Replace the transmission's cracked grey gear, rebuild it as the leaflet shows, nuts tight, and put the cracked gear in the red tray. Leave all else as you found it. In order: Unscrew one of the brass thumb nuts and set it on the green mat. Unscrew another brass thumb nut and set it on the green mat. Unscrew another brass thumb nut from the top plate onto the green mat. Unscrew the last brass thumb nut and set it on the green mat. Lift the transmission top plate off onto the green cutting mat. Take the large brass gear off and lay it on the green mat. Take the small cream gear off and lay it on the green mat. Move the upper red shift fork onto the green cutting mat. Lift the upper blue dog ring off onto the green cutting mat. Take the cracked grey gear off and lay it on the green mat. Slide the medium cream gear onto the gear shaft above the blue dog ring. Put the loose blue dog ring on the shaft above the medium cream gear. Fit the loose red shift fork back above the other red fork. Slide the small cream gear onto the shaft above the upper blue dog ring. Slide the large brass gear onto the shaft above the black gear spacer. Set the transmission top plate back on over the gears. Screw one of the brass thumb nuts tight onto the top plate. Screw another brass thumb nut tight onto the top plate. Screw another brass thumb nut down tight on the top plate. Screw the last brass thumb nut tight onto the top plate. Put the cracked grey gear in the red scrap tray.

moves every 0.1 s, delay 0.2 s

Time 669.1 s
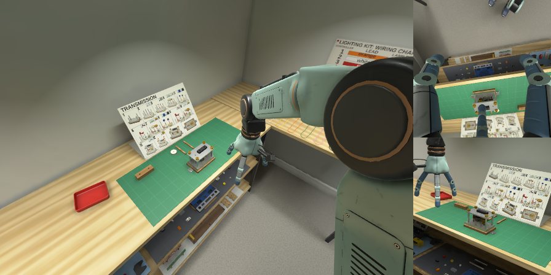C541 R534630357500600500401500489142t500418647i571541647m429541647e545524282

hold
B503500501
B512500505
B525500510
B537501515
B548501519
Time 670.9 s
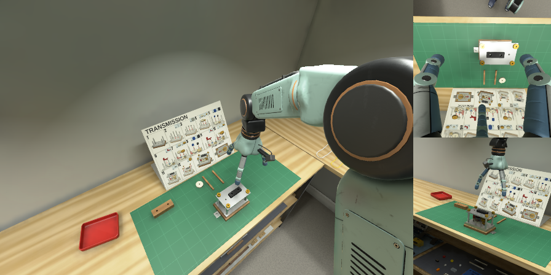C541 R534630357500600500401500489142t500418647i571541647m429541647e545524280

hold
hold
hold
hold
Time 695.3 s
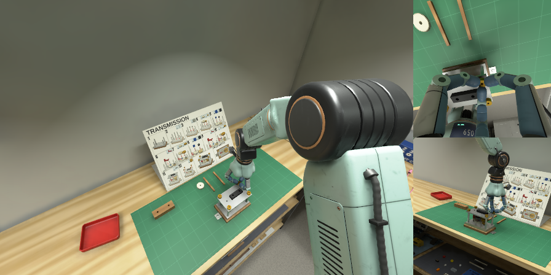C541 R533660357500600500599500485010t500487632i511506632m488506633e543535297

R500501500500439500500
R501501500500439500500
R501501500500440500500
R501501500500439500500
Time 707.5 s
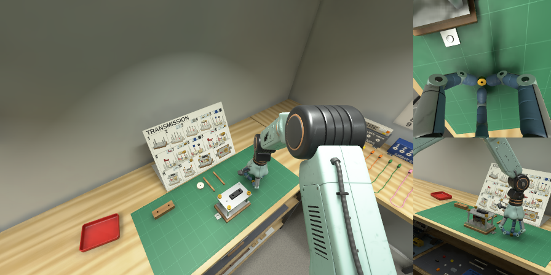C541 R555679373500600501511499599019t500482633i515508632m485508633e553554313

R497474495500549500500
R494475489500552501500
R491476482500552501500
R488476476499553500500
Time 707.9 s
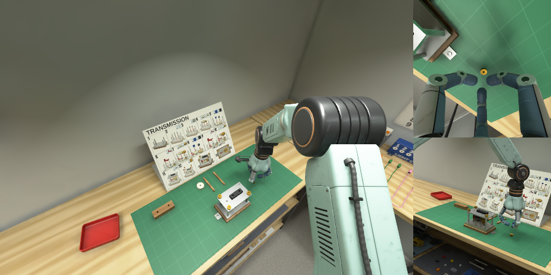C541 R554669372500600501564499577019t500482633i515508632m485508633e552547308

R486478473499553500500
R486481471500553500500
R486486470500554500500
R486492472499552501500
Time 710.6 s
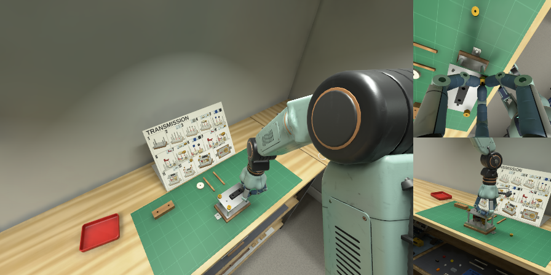C541 R541660346500600501553501415010t500487632i511508633m489506633e546530291

R500501500500440500500
R500501500500441500500
R500501500500440500500
R500501500500440500500
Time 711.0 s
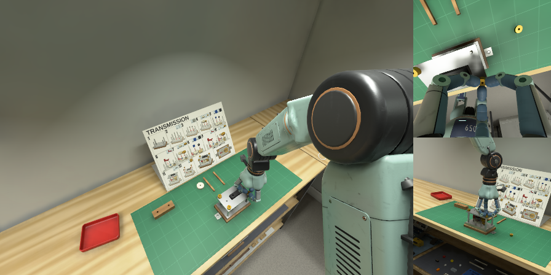C541 R541660346500600501599500488010t500487632i511508632m489506633e546530291

R499501500500441500500
R499501500500441500500
R499501500500440500500
R499501500500440500500
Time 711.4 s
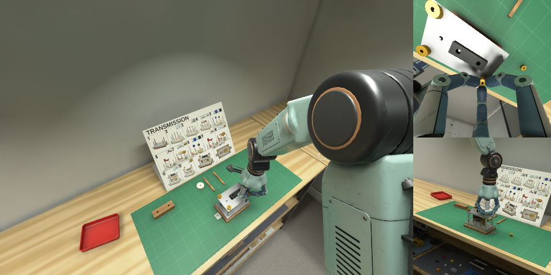C541 R541660346500600501571500570010t500488632i511508632m489506633e546530291

R499501500500439500500
R499501500500439500500
R499501500500440500500
R499501500500441500500i493493495
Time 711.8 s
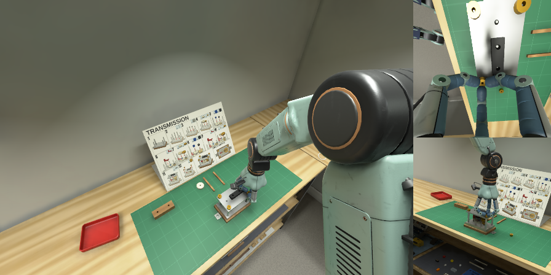C541 R541660346499600501489499599010t500487632i511508632m489506633e546530291

R499501500500440500500
R499501500500440499500
R499501500500439499500i494493495m511497494
R499501500500439500500
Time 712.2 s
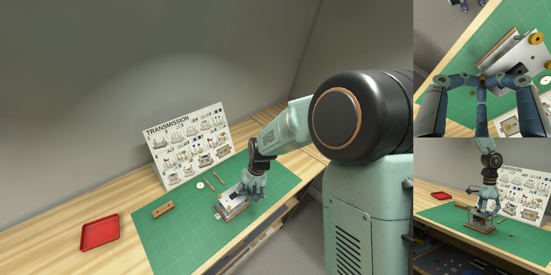C541 R541660346499600501416499554010t500487632i511508632m489506633e546530291

R499501499500440500500
R499501499500440500500
R500501499500440500500
R500501499500440500500t500505498i494495496m507498495
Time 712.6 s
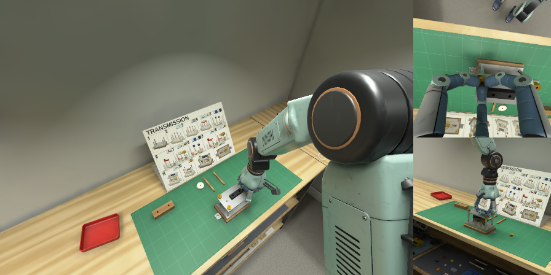C541 R541660346500600501405500468010t500487633i512507633m489506633e546530291

R500501499500439500500t500502499i498498498m502499498
R500501499500448500500t500499500i501501500m499500500
R500500500500489500500t500496500i503502500m497502500
R500500500500534500500t500495500i504502500m496502500
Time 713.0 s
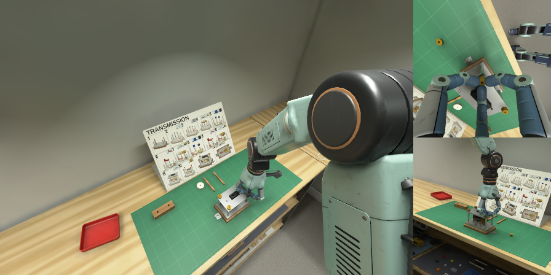C541 R541660346500600500464500407010t500487633i512507633m489506633e546530291

R500499500500555500500t500497500m496503500
R500499500500558500500
R500500500500559500500
R500500500500560500500
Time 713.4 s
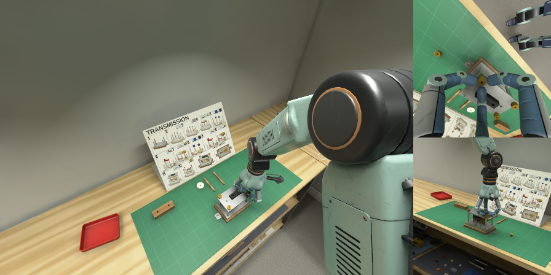C541 R541660346499600500425500434018t500482633i515509632m486508633e546530291

R500500500500561500500
R500500500500559500500
R500500500500559500500
R500500500500560500500
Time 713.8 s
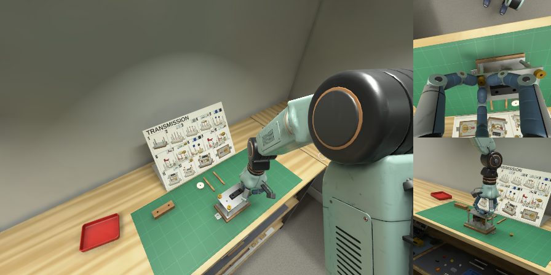C541 R541660346500600501401499517019t500483633i516509632m485509633e546530290

R500500500500560500500
R500500500500560500500
R500500500500560501500
R500501500500559501500
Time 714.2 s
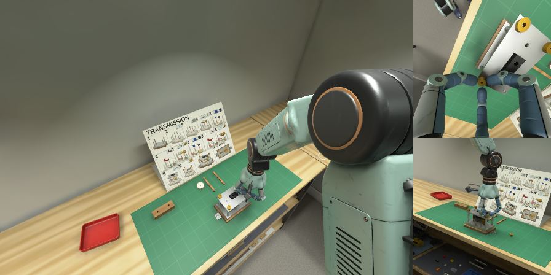C541 R541660346500600501452499588019t500483633i516509632m485509633e546530290

R500500500500559500500
R500500500500559500500
R500500500500560500500
R500500500500558500500
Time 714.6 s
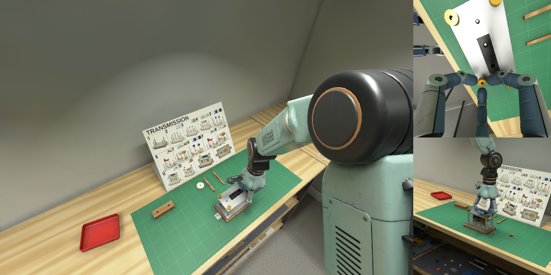C541 R541660346500600501539499592019t500483633i516509632m485509633e546530290

R500500500500560500500
R500500500500559501500
R500500500500560501500
R500500500500559500500
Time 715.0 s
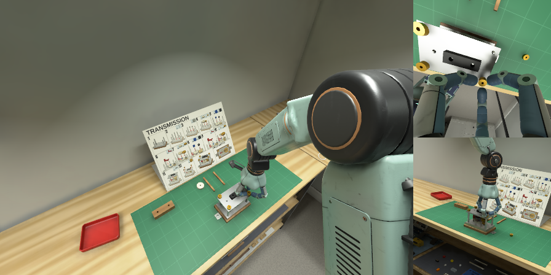C541 R541660346500600501596500528019t500483633i516509632m485509633e546530291

R500500500500560500500
R500500500500560500500t500505500i496498500m504498500
R500501500500559500500
R500502500500556500500t500505500i496497500m504497500
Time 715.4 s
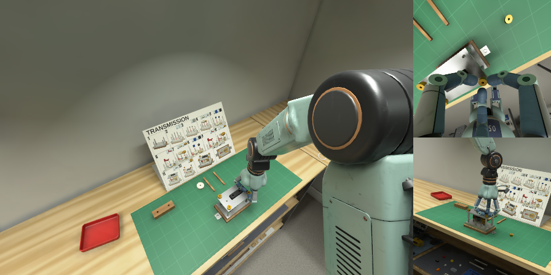C541 R541660346499600501588501452019t500483633i516509632m485509633e546530291

R500502500499535500500t500504500i496497500m504497500
R500501499499512500500t500499500i500501500m502499500
Rt500501499i496499498m503498498
Rt500503497i495498496m504497496
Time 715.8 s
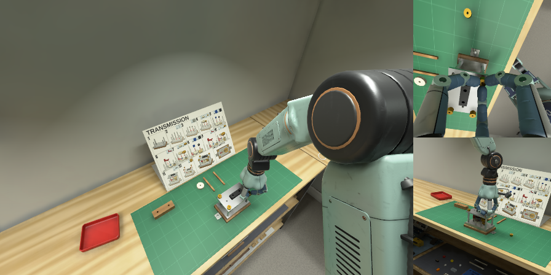C541 R541660346499600500530501405011t500488633i513506633m489507633e546530291

R500501500500495500500i495498497
R500501500500474500500
R500501500500452500500
R500501500500443500500
